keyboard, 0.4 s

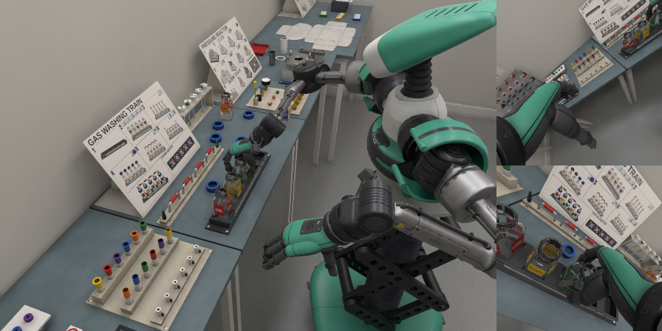R -39 832 1032, 0 100 -1, -93 0 36, 59, tips 15 10 124, 24 84 125, 6 84 125, -10 40 63, -21 39 58. L 92 610 478, 1 100 0, 94 -1 -34, 96, tips 15 12 123, 21 -106 124, 4 -106 125, -13 -107 122, -28 -104 102. Base. Camera 908, -1 62 79, 100 2 0

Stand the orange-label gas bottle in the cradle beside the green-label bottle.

R> a1 r30 w6 z6 thumb 0 -2 0 index 0 3 0 middle 0 2 0 ring 0 0 2 little 0 0 1
